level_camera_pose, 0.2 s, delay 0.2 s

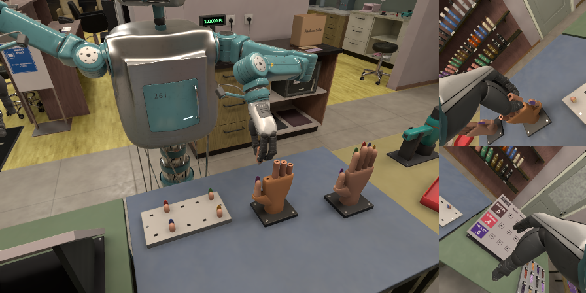R -489 274 527, 0 100 0, 36 0 -93, 96, tips 15 -12 123, 21 106 124, 4 106 125. L 101 405 568, 0 100 0, -38 0 93, 11, tips 15 -32 124, 21 -58 125, 4 -58 126. Base. Camera 1431, -1 56 83, 100 1 0
R378569382500600500536500407096t500500500i500500500m500500500 L525601392500600500462500593011t500500500i500500500m500500500 B500500500

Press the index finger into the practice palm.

L532609390500600500462500592000t501493499i500505498m500501500
